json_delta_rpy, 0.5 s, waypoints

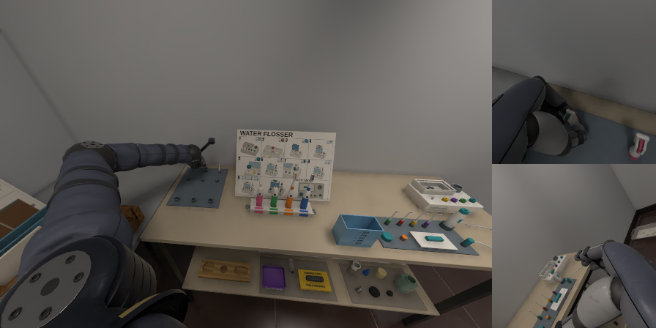R 338 -471 290, 71 67 -21, 69 -72 3, 96, tips 15 -12 123, 21 106 124, 4 106 125, -13 107 122, -28 104 102. L 562 635 37, 36 -8 -93, -25 -97 -1, 0, tips 15 -35 125, 16 -56 126, 7 -43 74, -10 -40 66, -21 -39 59. Base. Head 36 36. Camera 121 51 566, 66 47 -59, 58 -81 0

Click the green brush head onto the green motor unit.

{"right": {"position": {"x": -0.6, "y": -0.9, "z": 0.5}}, "left": {"position": {"x": 0.2, "y": 0.0, "z": 5.4}, "rotation": {"roll": -0.7, "pitch": 0.1, "yaw": 0.0}, "thumb": {"thumb_x": 1.1, "thumb_y": -11.1, "thumb_z": -3.2}, "index": {"index_x": 1.4, "index_y": 10.7, "index_z": -3.5}, "middle": {"middle_x": 0.0, "middle_y": -0.1, "middle_z": -5.3}, "ring": {"ring_x": 0.0, "ring_y": 0.0, "ring_z": -5.3}, "little": {"little_x": 0.8, "little_y": -1.0, "little_z": -5.1}}, "head": {"pan": -0.1, "tilt": 0.0}}
